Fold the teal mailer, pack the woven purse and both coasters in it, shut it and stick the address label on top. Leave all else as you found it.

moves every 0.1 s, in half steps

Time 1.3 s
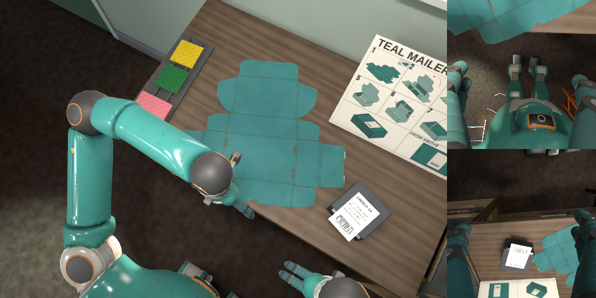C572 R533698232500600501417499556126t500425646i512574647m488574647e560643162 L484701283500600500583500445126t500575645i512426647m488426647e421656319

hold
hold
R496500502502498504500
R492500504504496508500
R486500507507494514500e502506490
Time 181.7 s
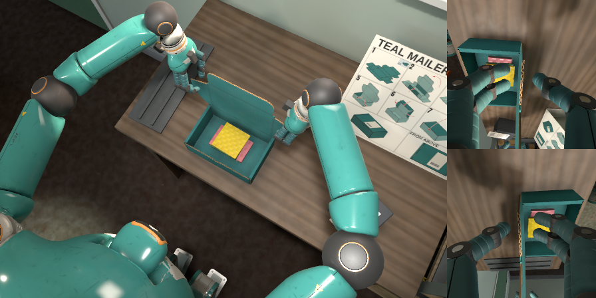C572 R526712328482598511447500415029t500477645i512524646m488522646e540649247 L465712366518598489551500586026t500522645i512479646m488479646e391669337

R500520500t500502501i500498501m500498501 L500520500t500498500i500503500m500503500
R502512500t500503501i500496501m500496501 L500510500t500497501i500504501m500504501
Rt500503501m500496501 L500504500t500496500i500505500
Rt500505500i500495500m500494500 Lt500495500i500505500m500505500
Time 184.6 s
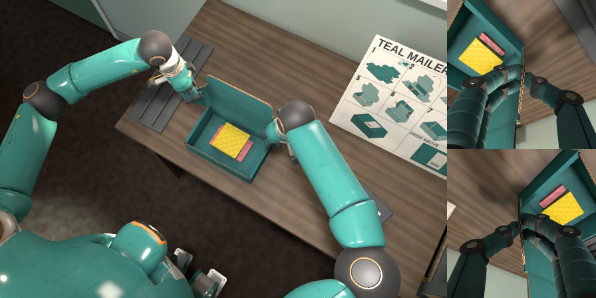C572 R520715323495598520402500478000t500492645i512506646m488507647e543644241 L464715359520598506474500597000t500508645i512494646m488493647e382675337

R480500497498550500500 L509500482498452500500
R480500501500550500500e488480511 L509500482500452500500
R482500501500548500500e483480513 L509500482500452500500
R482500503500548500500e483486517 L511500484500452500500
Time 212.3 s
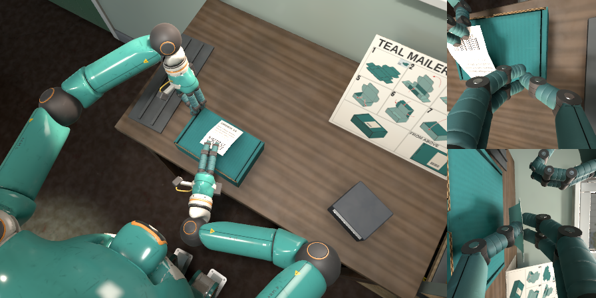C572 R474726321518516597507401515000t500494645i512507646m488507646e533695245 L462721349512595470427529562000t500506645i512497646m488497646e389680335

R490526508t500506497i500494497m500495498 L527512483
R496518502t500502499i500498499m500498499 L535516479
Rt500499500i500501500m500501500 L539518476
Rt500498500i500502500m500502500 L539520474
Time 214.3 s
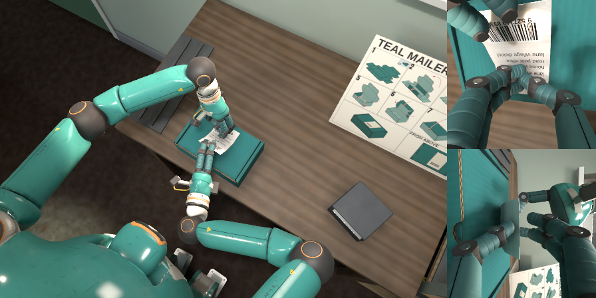C572 R473729322518516597507401515016t500482646i512515646m488515646e531698245 L480738338513595470427529562000t500504644i512498646m488497645e403687329

Rt500503498 L498516500
Rt500504498
hold
hold
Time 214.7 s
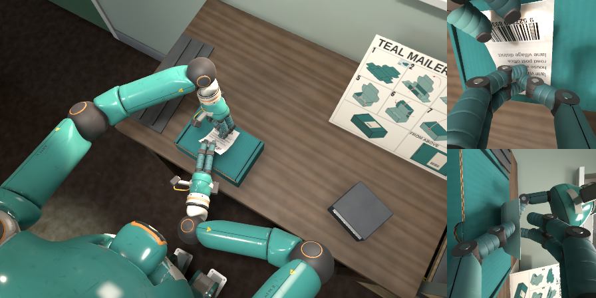C572 R473729322517516597508401515015t500483646i512515646m488515646e531698245 L481738338513595470427530562000t500502643i512499645m488499644e403687329

Rt500504499
hold
hold
R500498498 Lt500489494i500510495m500510496
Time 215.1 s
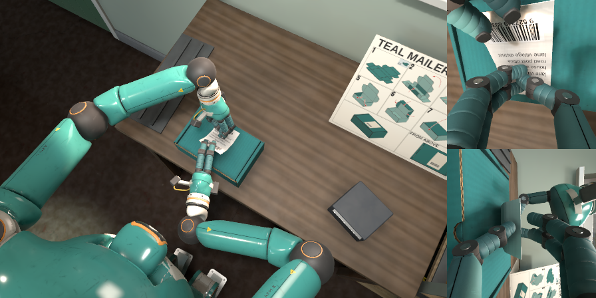C572 R473729322517516597508401515015t500483646i512515646m488515646e531698245 L481738338513595470427530562000t500502643i512499645m488499644e403687329

Rt500504498 Lt500496498i500505498m500505499
R500498496 Lt500502500i500500501m500499501
R500496494 Lt500503501i500498501m500498502
R500496494t500505498 Lt500499499i500502499m500501500
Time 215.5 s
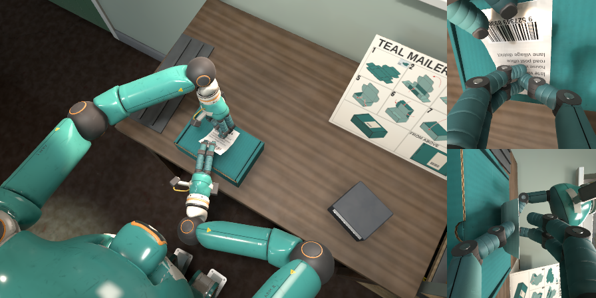C572 R473729322517516597507401515016t500482646i512515646m488515646e532698245 L480738338513595470427530562000t500504643i512498645m488498645e403687329

R500498492 Lt500490495i500509496m500508497
R498498490t500504498 Lt500483490i500515492m500515493
R498500490t500499500 Lt500483490
R498498492t500497501e500496502 Lt500484491i500514493
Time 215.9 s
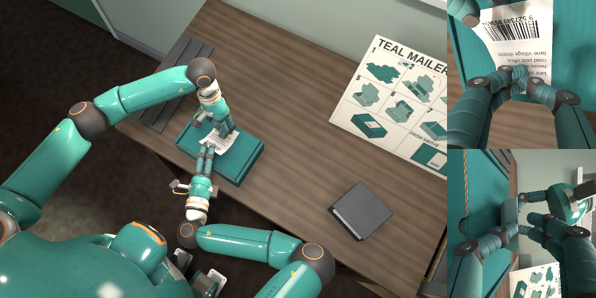C572 R473728319517516597508401515011t500486644i512515646m488515646e532698244 L481738338513595471427530562000t500502642i512499645m488499644e403687329

R498498494 Li500514493
hold
R500502500
hold
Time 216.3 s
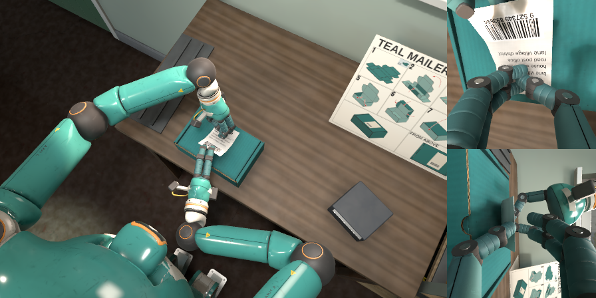C572 R472728318517516597508401515014t500484645i512515646m488515646e532698245 L481738338514595471427530562000t500501642i512500645m488499644e403687329

Lt500487493i500511494m500512495
R500500498 Lt500493496i500506497m500507498
R497496482 Lt500500499i500501499m500502500
R493496466498500500500 Lt500504501i500498501m500498502
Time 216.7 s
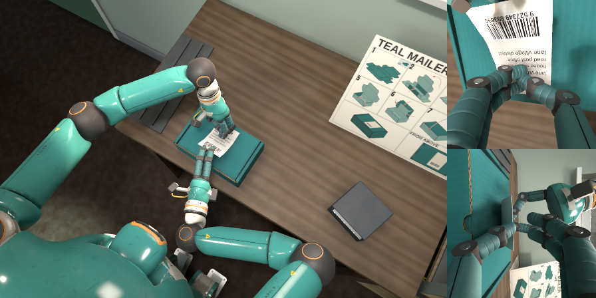C572 R472728317517516597507401515014t500484645i512515646m488515646e532698244 L481738338514595471427530562000t500503643i512499645m488498644e403687329

R490500460494500500500e502506494 L496512502t500504501i500498501m500498502
R486506463488500500500t500503500i500496500m500496500e498504500 L498510502t500499499i500502499m500501500
R479516467480498499500t500504500e492506506 L500502504t500490495i500509495m500508497
R475528471472496501500t500504500i500495500m500496500 L500494504t500483490i500515491m500514493
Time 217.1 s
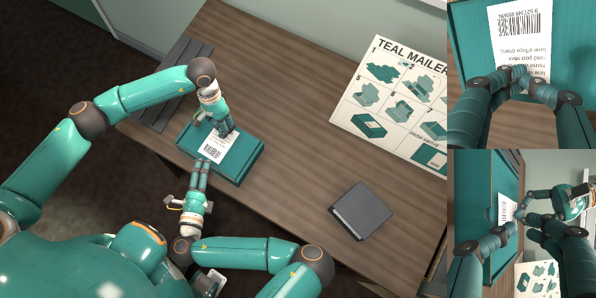C572 R469729308517525595507403524009t500486645i512512646m488513646e532700244 L480738338513595471427529562000t500504642i512499645m488498644e403687329

R479540481476498501500t500504500i500495500m500495500 L502490504i500514492
R486550491484498499500t500504500i500495500 L504490504
R496558498t500504500i500495500m500495500e490516494 L504504504t500485492i500513493m500513494
R504556504t500504500i500496500m500495500e494514492 L504516506
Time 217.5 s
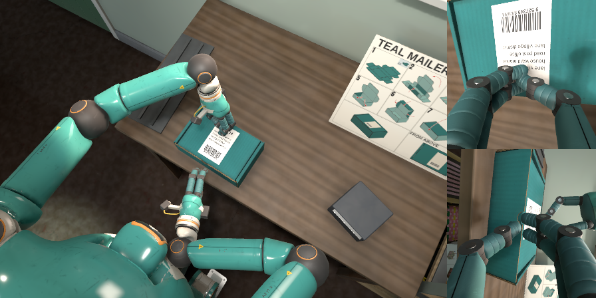C572 R466740305515537592506407537000t500491645i512507647m488508646e529703243 L481737339513595471427529562000t500502642i512500644m488500644e405686329

R509542512t500500501i500499500m500499500e498510492 L504516504
R511528516t500503499i500497499m500497499e502502496 L500512502m500513493
R509516514t500507497i500494498m500495498 L494510496t500491495i500509496m500508496
R508508510t500510495i500492497m500492497 L490510490t500497498i500504498m500503499
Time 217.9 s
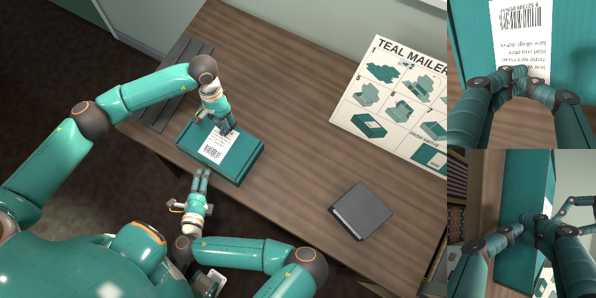C572 R467746308515537592506407537000t500494645i512504646m488504646e529704242 L481738340513595471427529562000t500502642i512499645m488500644e405686328

Rt500509496i500493497m500493497 L485510481t500503501i500499500m500498501e480522499
Rt500503499i500498499m500498499 L483510477t500504501i500498501m500497502
Rt500501500i500499500m500501500 L481510475i500498501m500497502
L481510475t500503501
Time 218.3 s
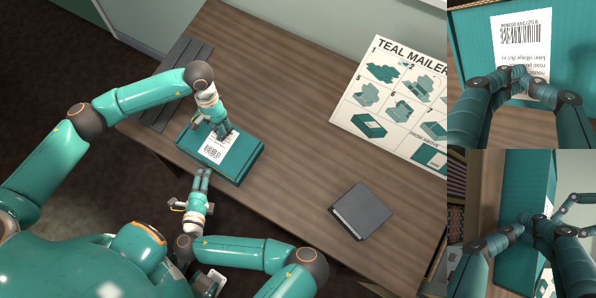C572 R468747309515537592506407537000t500495645i512503646m488503646e530704242 L479738336513595471427529562000t500504643i512498646m488498644e400690329

L479510475m500497502
Rm500499500 L479510475
L481510475t500499499i500502499m500500501
L481510475t500490495i500509496m500507497
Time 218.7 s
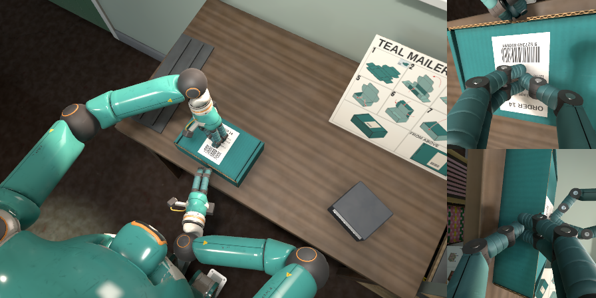C572 R468747309515537592506407537000t500495645i512504646m488504646e530704242 L475739331513595471427529562000t500505643i512498646m488498645e395692330

L481510475t500483490i500515492m500513493
L481510475
L481508475t500485492
L481508475m500512495
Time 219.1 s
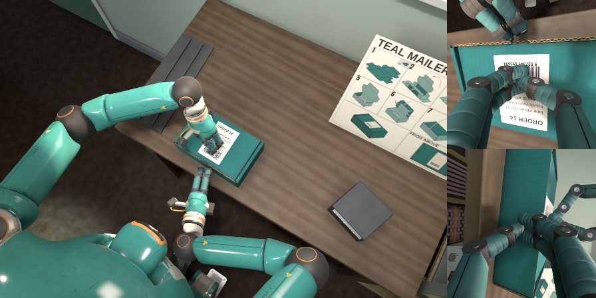C572 R468747309515537592506407537000t500495645i512504646m488503646e530704242 L472739326513595471427529562000t500502641i512500645m488500643e391694330

L481508475
L481506477t500485492i500513493
L483498481t500491495i500509495m500508497
R500500498 L485488487t500495497i500506497m500505498
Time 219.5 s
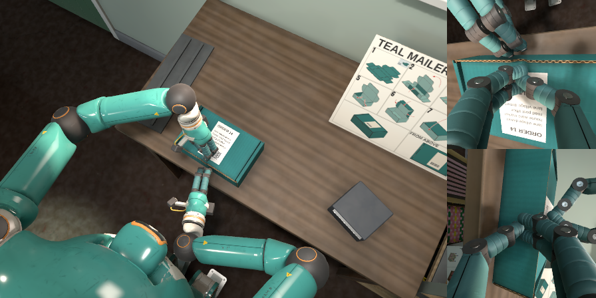C572 R468747309515537592506407537000t500495645i512504646m488504646e530704242 L468739321513595471427529562000t500501642i512500645m488499644e387696330

R498498488 L480470505t500502499i500498499m500498500
R499494476 L469458525t500516502i500484502m500484502
R501488466504502498500t500496500i500504500m500505500 L460456540t500523503i500476502m500479502
R508482460510502498500t500486501i500514501m500514501 L454456550t500523503
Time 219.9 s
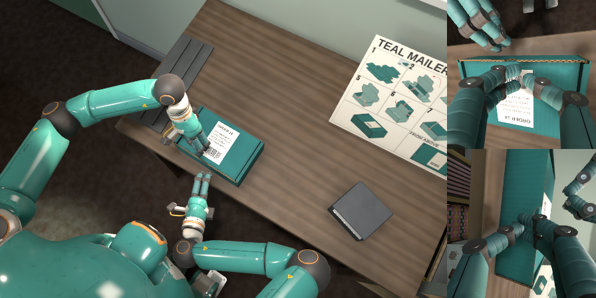C572 R468745304516536592506407535000t500494645i512504646m488505646e531705240 L462731325513595471427529562011t500515644i512487646m488488646e382692332

R516476459518500497500t500482501i500516500m500515501e515502479 L452454554i500486500m500485501e459462518
R524472461522500495500t500483500i500518500m500517500e519498477 L452454554t500505500i500494500m500492500e457452518
R528468463524502495500t500490500m500511500e519500473 L452456552e461456514
R526468463522502497500m500507500e517500471 L450454554e461452512
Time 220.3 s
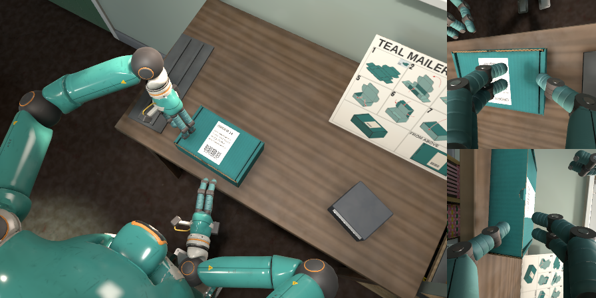C572 R473738296517521596503402521031t500475646i512523647m488522646e535705235 L451720337513595470427529562036t500528645i512474647m488474647e373683336

R519476471518502497500e513500477 L452454554t500500501e464446511
R515484479514502497500e509500484 L454458550
R508492488 L473476529t500499501i500501500m500501500
R502498496502500500500 L492492510t500499500
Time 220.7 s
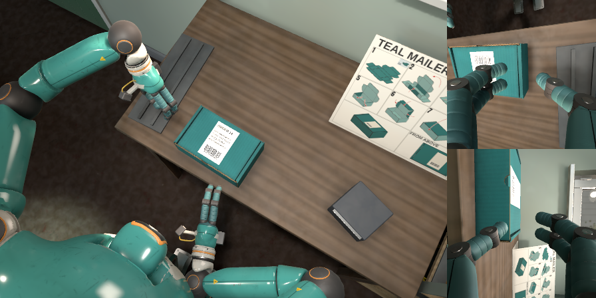C572 R476734291518511598502401511035t500473646i512525647m488525647e537705231 L442712346513595470427529561037t500528646i512474647m488474647e367674337

hold
hold
hold
hold
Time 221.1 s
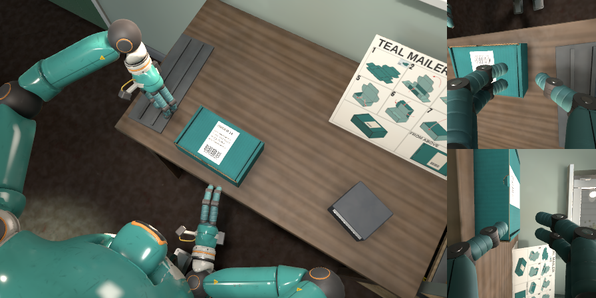C572 R476734291518510598502401510035t500473646i512526647m488525647e537705231 L442712347513595470427529562035t500527646i512475647m488475647e367674337

hold
hold
hold
hold
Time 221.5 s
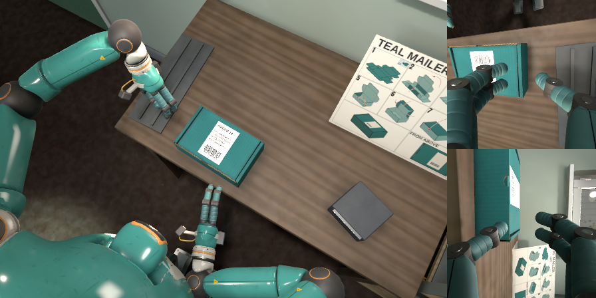C572 R476734291518511598502401510035t500473646i512526647m488525647e537705231 L442712347513595470427529562035t500527646i512475647m488475647e367674337

done
